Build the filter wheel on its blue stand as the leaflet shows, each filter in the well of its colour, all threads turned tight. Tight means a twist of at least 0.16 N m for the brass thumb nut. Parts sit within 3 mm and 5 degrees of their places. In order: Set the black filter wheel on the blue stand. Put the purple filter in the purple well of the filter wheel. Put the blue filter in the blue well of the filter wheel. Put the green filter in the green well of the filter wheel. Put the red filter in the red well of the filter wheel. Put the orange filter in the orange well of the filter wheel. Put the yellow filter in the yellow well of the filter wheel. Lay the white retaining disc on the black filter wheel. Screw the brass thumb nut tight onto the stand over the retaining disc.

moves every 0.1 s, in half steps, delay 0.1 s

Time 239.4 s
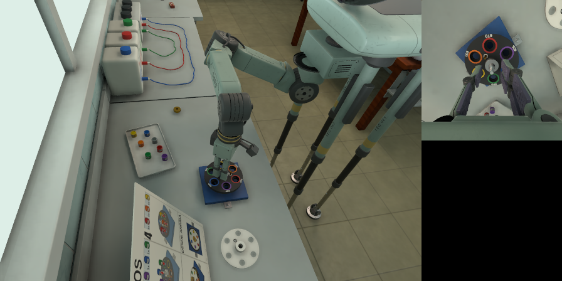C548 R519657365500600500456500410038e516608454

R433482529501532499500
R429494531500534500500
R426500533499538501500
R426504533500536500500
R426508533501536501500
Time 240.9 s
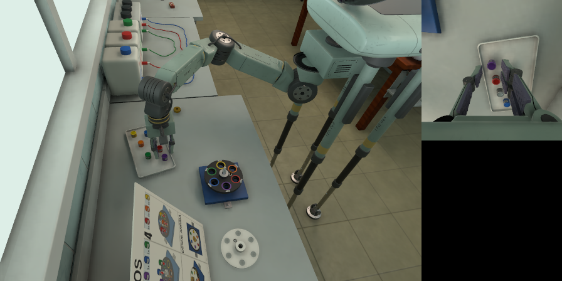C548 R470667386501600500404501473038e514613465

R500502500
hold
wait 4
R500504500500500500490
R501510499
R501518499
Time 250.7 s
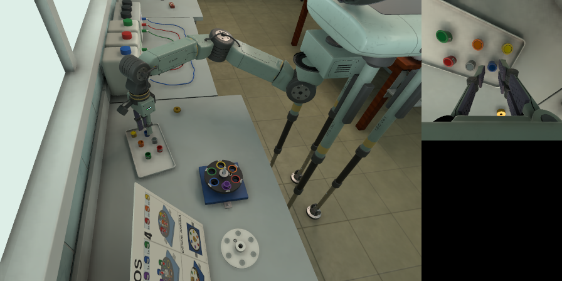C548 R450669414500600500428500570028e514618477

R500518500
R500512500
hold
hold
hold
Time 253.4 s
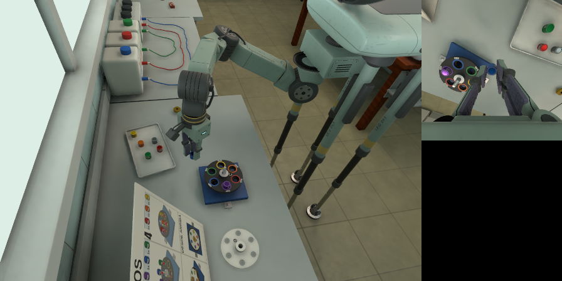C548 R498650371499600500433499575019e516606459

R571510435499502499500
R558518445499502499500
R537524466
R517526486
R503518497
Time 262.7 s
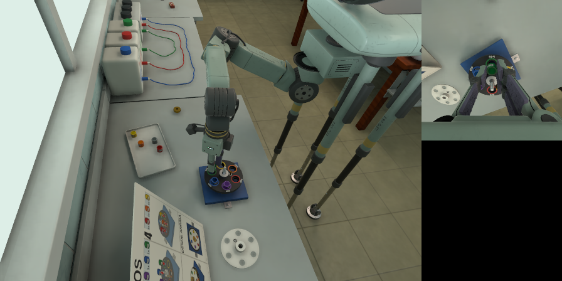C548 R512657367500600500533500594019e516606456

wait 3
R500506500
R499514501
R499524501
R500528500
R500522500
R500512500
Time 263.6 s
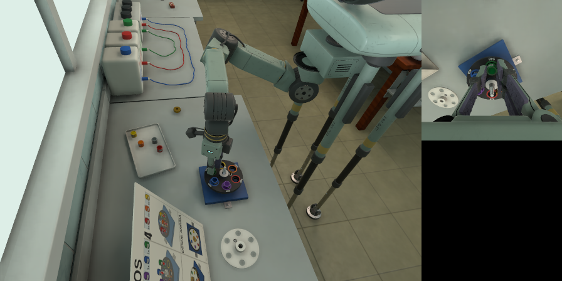C548 R512661367500600500533500594019e515608457

hold
hold
R500500500
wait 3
R500500500500500500510
R500500500500500500508
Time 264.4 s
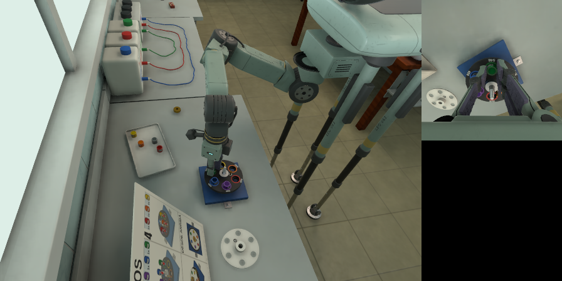C548 R512662367500600500533500594019e515608457

hold
hold
R500496500
R500486500
R493474504
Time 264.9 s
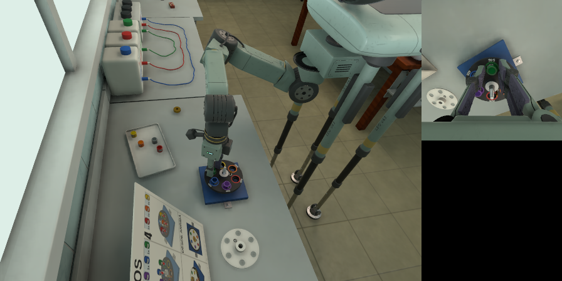C548 R512661367500600500533500594028e515608457

R473466515500502500500
R450468532500506500500
R429478545500508500500
R418492550500508500500
R412502553500510500500
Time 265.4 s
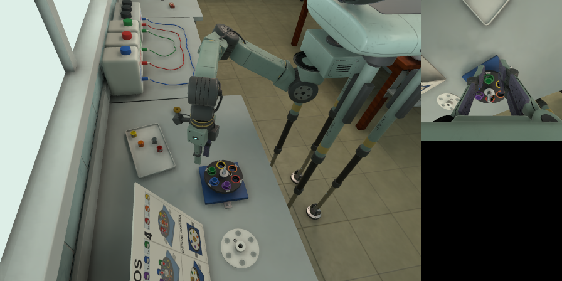C548 R499654374500600500537500593028e516606461

R415508553501510501500
R413514555501510501500
R416518552500508500500
R418526550500508500500
R426532545501508501500
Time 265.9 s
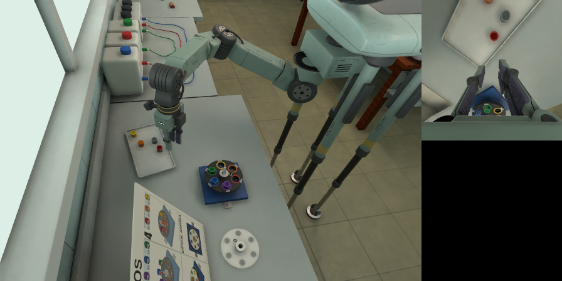C548 R476658389501600500545500589028e515610469

R443538534501506501500
R464538521501504501500
R484530510
R497520503
hold
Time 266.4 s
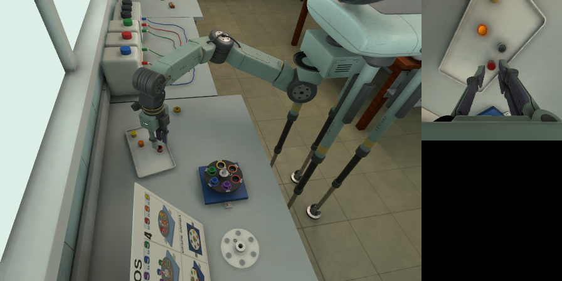C548 R465667396500600500549499587028e514616471

R501502499
hold
hold
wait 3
R499504499
R500510497
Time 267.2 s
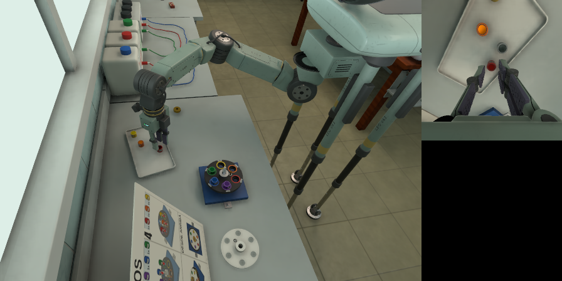C548 R465667396500600500549500587028e514616471

R500518497
R500522500
R500518500
R500512500
hold
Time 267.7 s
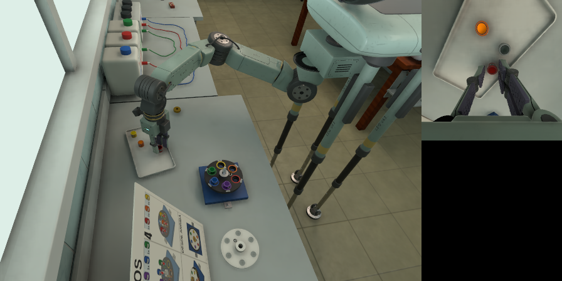C548 R465672395500600500549500587028e513618471

hold
hold
R500500500500500500488
hold
hold
hold
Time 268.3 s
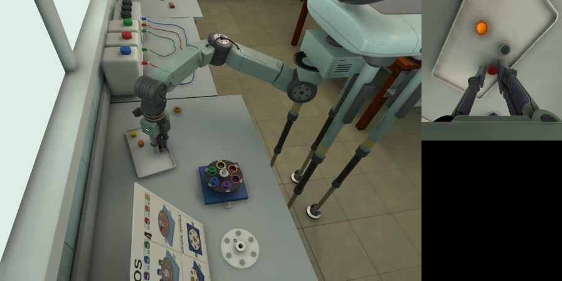C548 R465672395500600500549500587020e513618471

hold
R500500500500500500495
R500492500
R501480499
R517464492500502500500
R538452479
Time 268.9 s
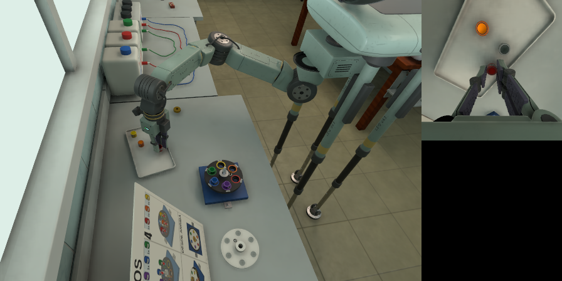C548 R465670395500600500549500587019e513617471

R558444468500504500500
R574446461500506500500
R580452458500506500500
R581458457499506499500e507476484
R582462455499506499500e507478482
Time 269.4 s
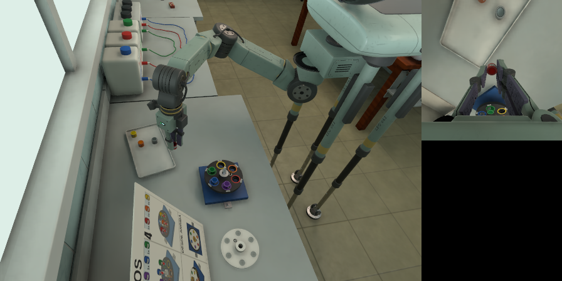C548 R483655385499600500553500585019e517607468

R587464454500508497500e509474475
R587468454501508499500e503490469
R587474454500506500500e496504465
R588480453499506499500
R589486454500506497500
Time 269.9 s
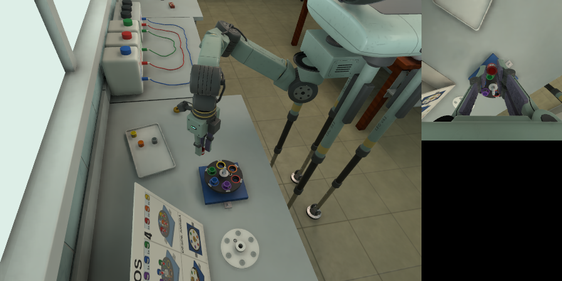C548 R507647373499600500558500581019e518603460

R589498454501506499500e500500455
R582514455500506500500e492522452
R568532461499506499500e492524460
R545546475e493520476
R523548489
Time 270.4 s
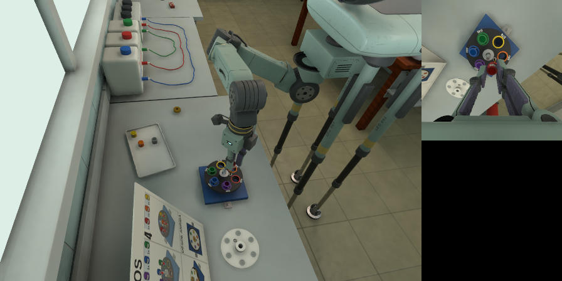C548 R529650361500600500563500578019e517606449

R507536496
R500520500
hold
hold
hold
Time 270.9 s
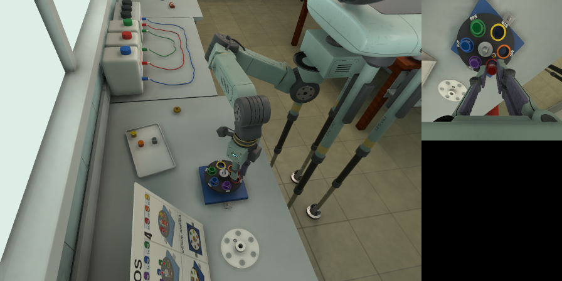C548 R530657360500600500563500578019e516608449

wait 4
R500506500
R501514501
R501522501
R500524500
R499518499
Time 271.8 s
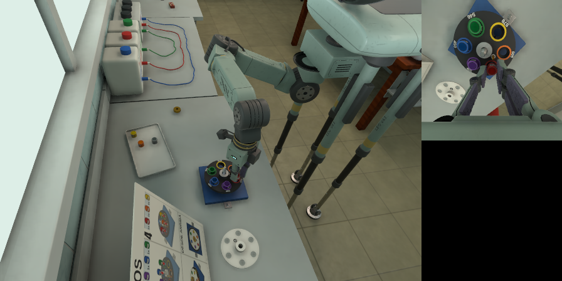C548 R530661360500600500563500578019e515610449

R500512500
R500506500
R500502500
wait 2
R500502500500500500510
R500502500500500500508
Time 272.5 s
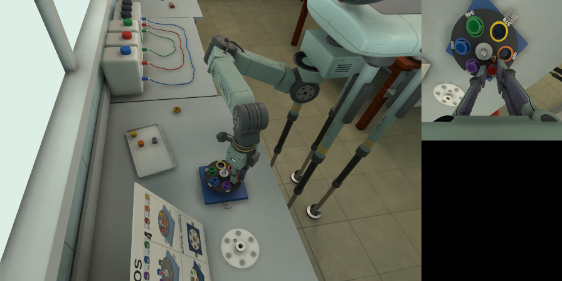C548 R530662360500600500563500578019e515610449

hold
hold
R500492500
R500480500
R496458501500498500500
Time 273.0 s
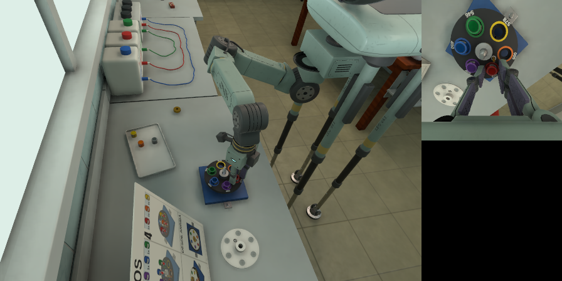C548 R530661360500600500563500578028e515609449

R486436506500494500500
R466432517500486500500
R438442531500476500500
R419464540500470500500e493512532
R412480542500466500500
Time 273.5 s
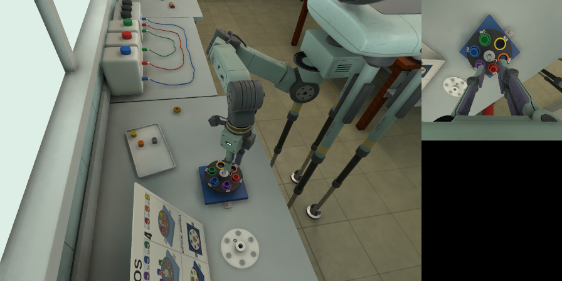C548 R520646365500600500552500586028e516607454

R408490543501464501500
R411498543501466501500
R409504545501466501500
R411508543500466500500
R411512543500464500500
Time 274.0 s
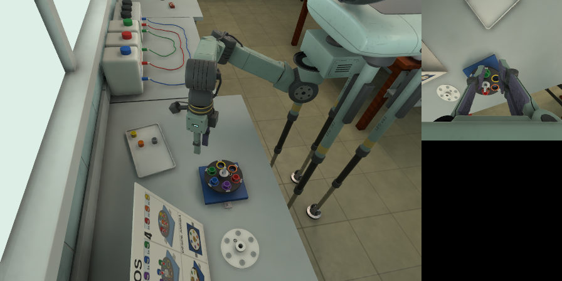C548 R496644377501600500521500598028e514612462

R409516542500464503500e498510518
R409520542500464503500e501500516
R412522542500466503500e499504510
R409528545499466501500
R411534543500464500500
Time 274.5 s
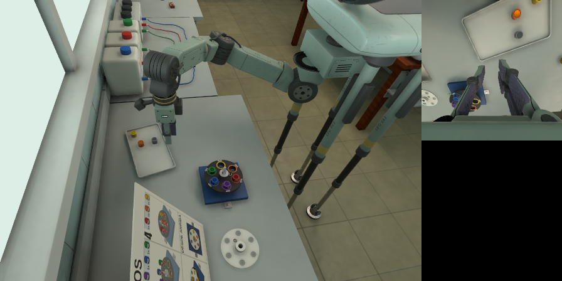C548 R471649389500600500488500599028e513615465

R413538540501466501500
R418544536500468503500
R430548532500472503500
R452550522500480503500
R472544511500488503500
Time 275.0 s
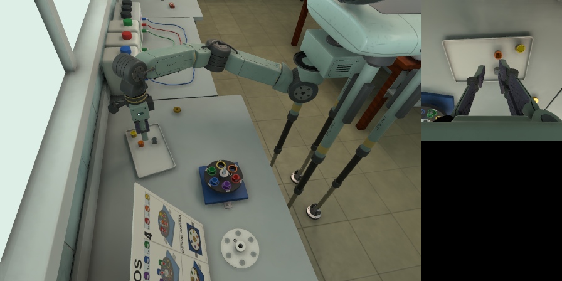C548 R451660399501600500462500592028e511620462

R489532503
R497518500
R500508500500500500500
hold
hold
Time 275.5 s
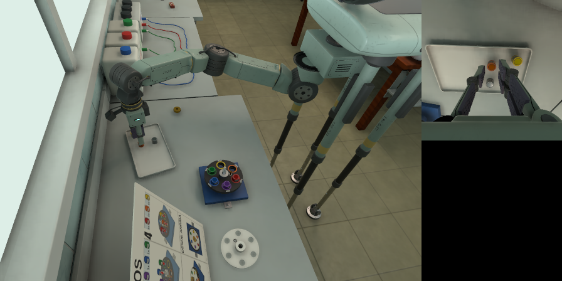C548 R447667401500600500457500590028e510624462

hold
hold
R501504499
R501510499
R500518500
R500522500
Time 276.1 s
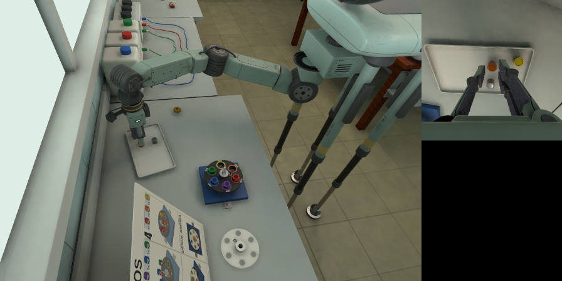C548 R447669401500600500457500590028e510625463

R500518500
R500510500
R500504500
hold
hold
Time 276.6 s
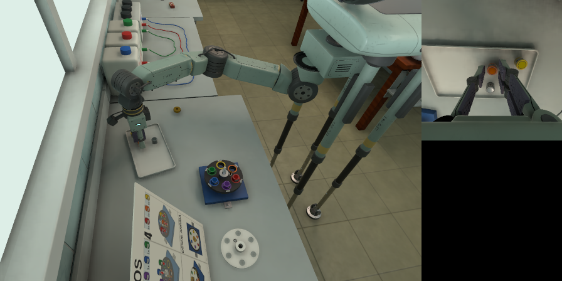C548 R447672401500600500457500590028e510627463

hold
R500500500500500500488
hold
hold
hold
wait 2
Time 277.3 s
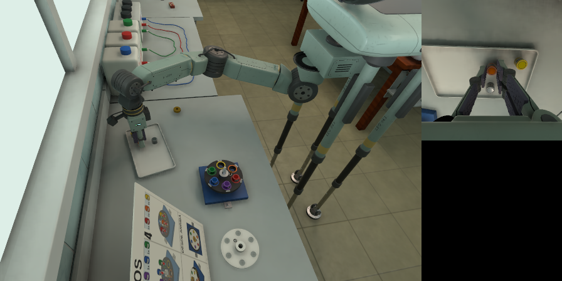C548 R447672401500600500457500590020e510627464

R501492499500500500495
R501478499
R518460493500498500500
R545446483500494500500
R572444474500490500500
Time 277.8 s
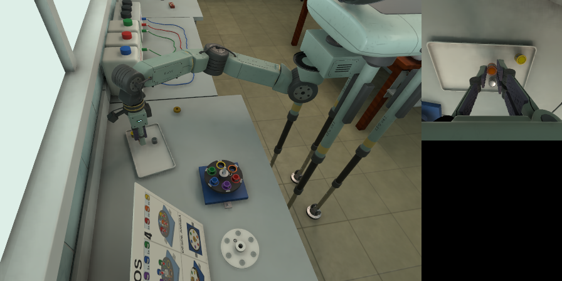C548 R452664399500600500455500589020e511623464

R588452467500490500500
R595464465501488499500
R599470464500488497500
R601476463500488497500
R602478461500488497500
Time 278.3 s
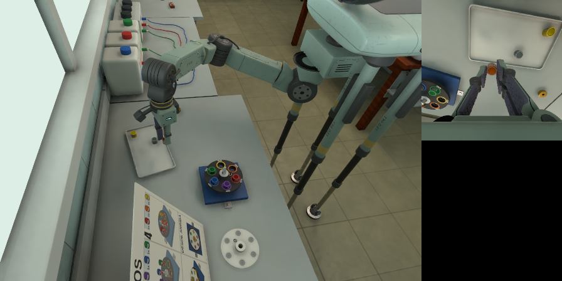C548 R478654389499600500445499584020e513617469

R601482463500488497500
R602486461500486497500e500496486
R604488460500486497500
R604492460499488499500
R602496461500488500500
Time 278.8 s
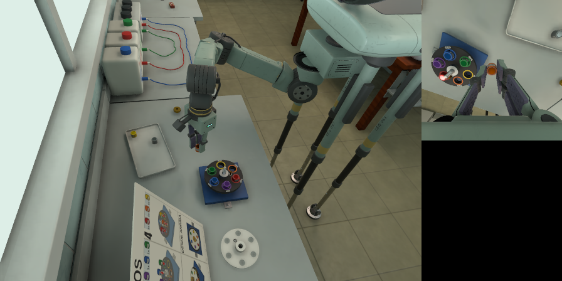C548 R503651380500600500436500577020e514614466

R602500461501488499500
R594508464500488497500
R575518471499490499500
R550524482499494499500
R521526490
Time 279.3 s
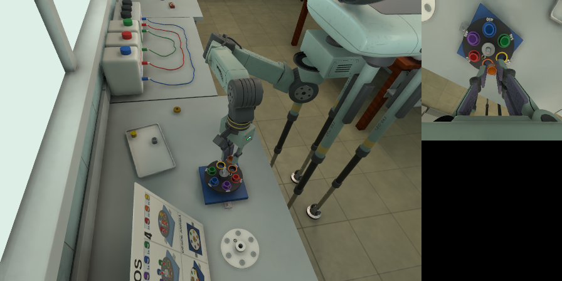C548 R527653371499600500429499570020e514612458

R506520497
hold
hold
hold
hold
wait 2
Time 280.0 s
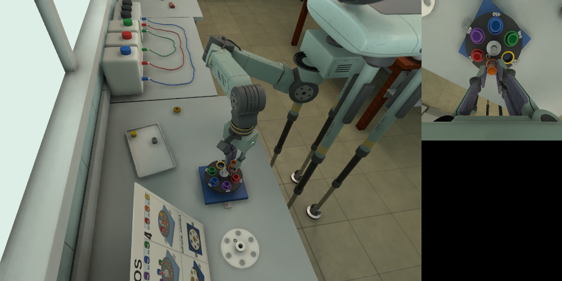C548 R529656370500600500429500570020e513613457

hold
R499508501
R500516503
R500524503
R500526500
R500522500
R500514500
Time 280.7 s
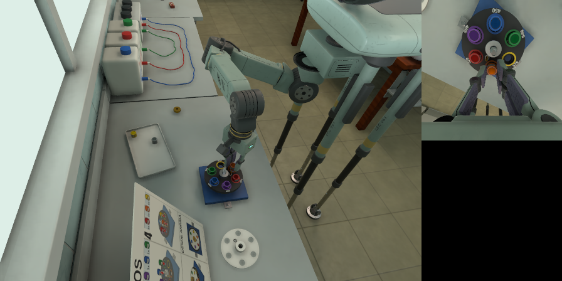C548 R529661370500600500429500570020e513616458

hold
hold
R500502500500500500510
R500502500500500500508
hold
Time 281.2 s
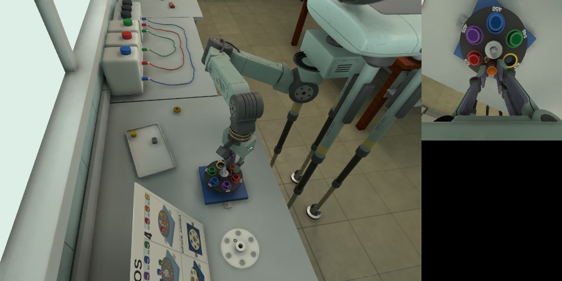C548 R529663370500600500429500570023e512616458

hold
R500498500
R500486500e500500494
R496470501
R482450510
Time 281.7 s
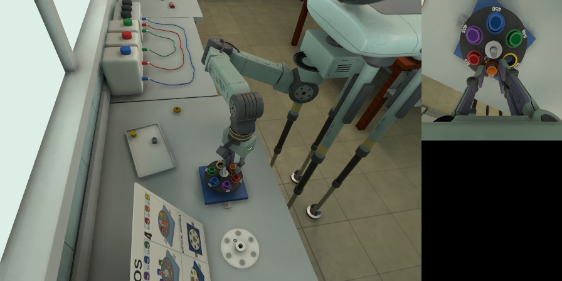C548 R528660370500600500429500570028e513616458

R462436518
R438444528
R418460536
R409476542
R404486545
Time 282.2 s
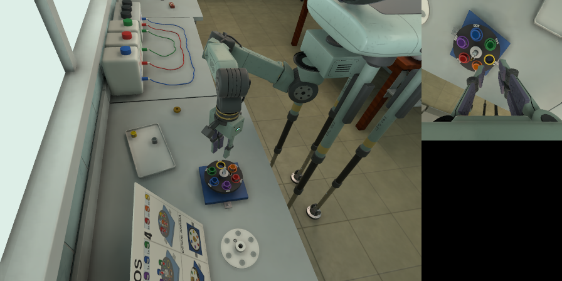C548 R513647377500600500429500570028e514612465

R405496543e504496530
R404500545e508486528
R405504543e506494520
R404508545
R404512545
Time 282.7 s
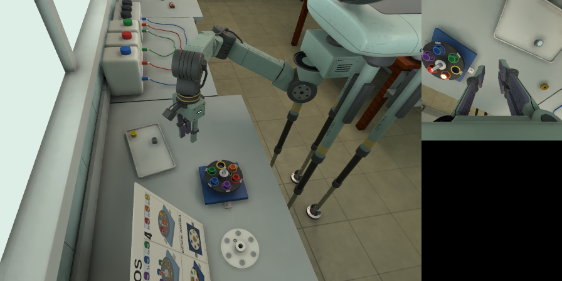C548 R487646390501600500429501570028e515612472

R406514542
R406518542
R405522543
R409526542
R408530540
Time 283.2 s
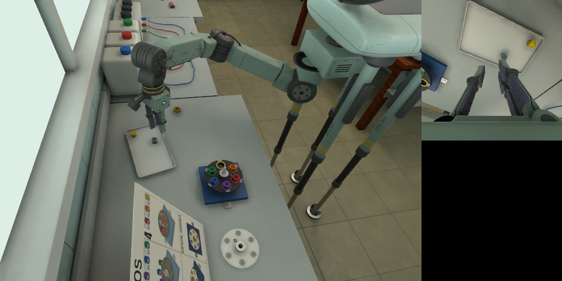C548 R461651402501600500429501570028e513616470

R411538538
R416544535
R435548528
R457550517
R479540507
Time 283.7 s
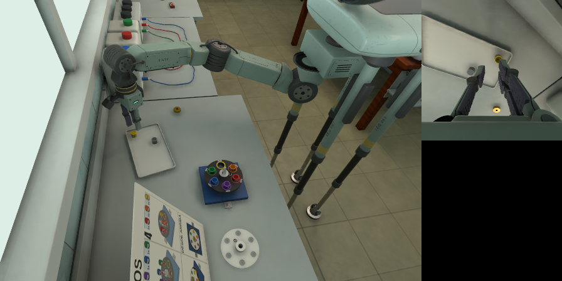C548 R440662411501600500429501570028e511622462

R494528500
hold
hold
R500500500
hold
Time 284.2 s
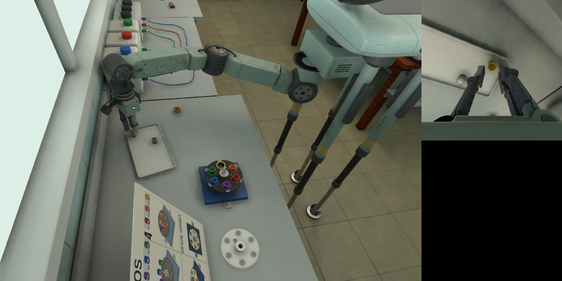C548 R438667412500600500429500570028e511624463

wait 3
R499504499
R499510499
R500518500
R501522501
R500518500
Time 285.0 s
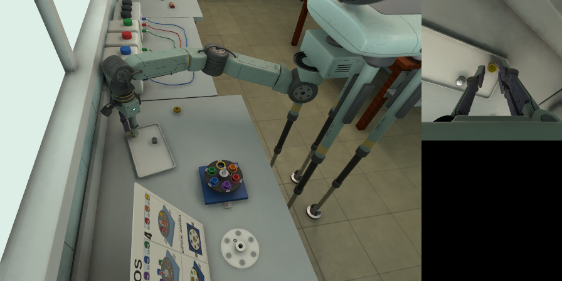C548 R438669412500600500429500570028e510625464

R500510500
R500504500
hold
hold
R500500500500500500488
hold
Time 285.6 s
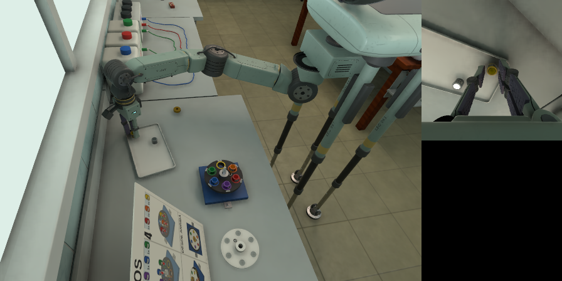C548 R438672412500600500429500570028e510626465

hold
hold
hold
hold
R501492499500500500495
R503476497
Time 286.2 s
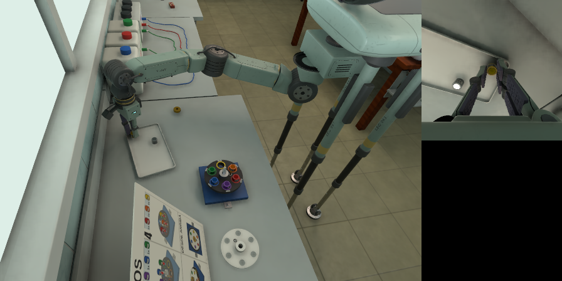C548 R438672412500600500429500570020e510626465

R518460490500496500500
R547446479500494500500
R572444468501492499500
R588452458501488499500
R595464454500488497500
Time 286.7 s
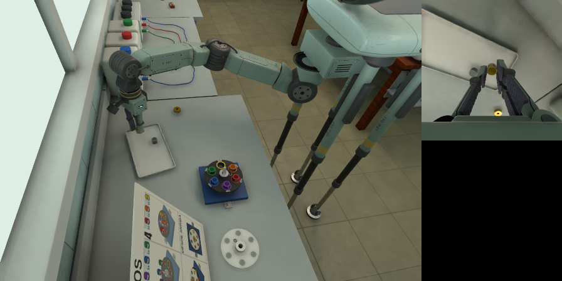C548 R450660406499600500425499566019e512619469

R598472454500488497500
R601474451499488499500
R599478453499488499500
R604482451500488497500
R602484450500486497500e499494487
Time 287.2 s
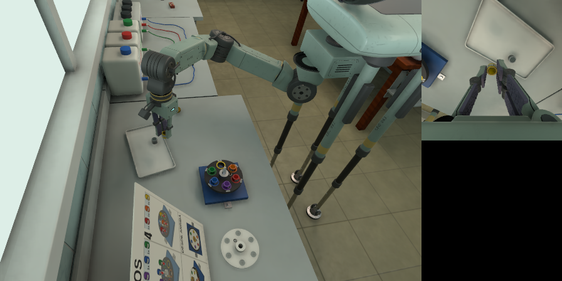C548 R474653395499600500419499558019e514615473

R602488450500486497500
R601492451500488497500
R605496450499488499500
R604500451499488499500
R594508455501488499500
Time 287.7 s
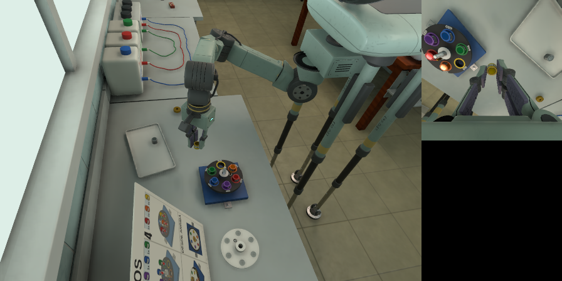C548 R502650382499600500412500548019e514613468

R579518461501490499500
R553524474499494499500
R524526487
R504520499
R500510500
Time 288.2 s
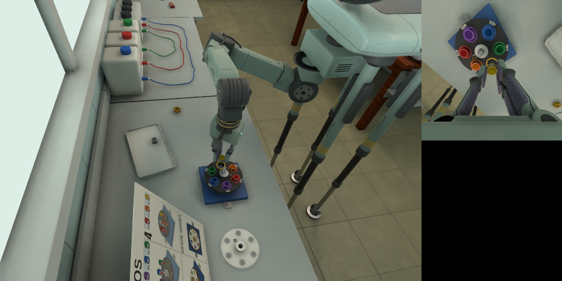C548 R519655373500600500409500541019e513613462

hold
hold
hold
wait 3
R499508501
R497516503
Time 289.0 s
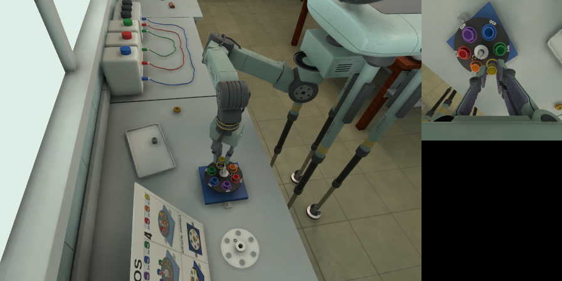C548 R519657373500600500409500541019e513614462

R499524501
R500528500
R500522500
R500514500
hold
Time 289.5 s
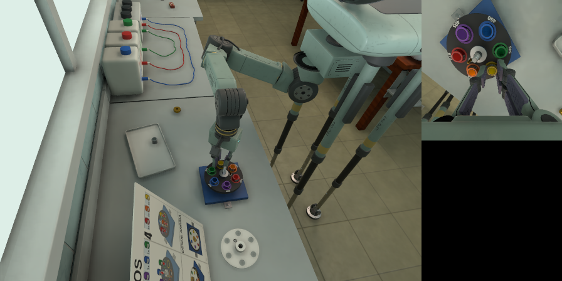C548 R519662373500600500409500542019e512616462

hold
hold
R500502500500500500510
R500502500500500500508
hold
hold
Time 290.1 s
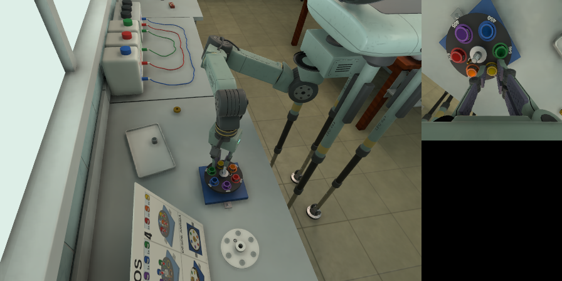C548 R519662373500600500409500542023e512616462

R500498500
R500486500
R500470500
R501450496500498500500
R503438486500492500500
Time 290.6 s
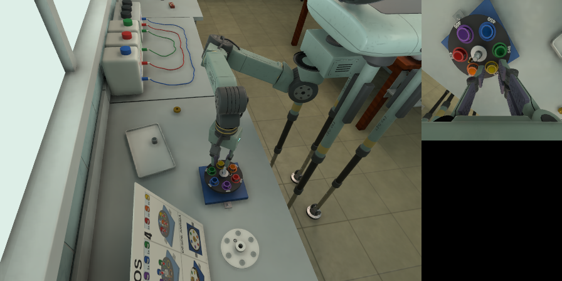C548 R519658373500600500409500541028e513613462

R509446455500474500500
R518466424501456499500
R523490401501444501500
R525508391501438501500
R523518390500438500500
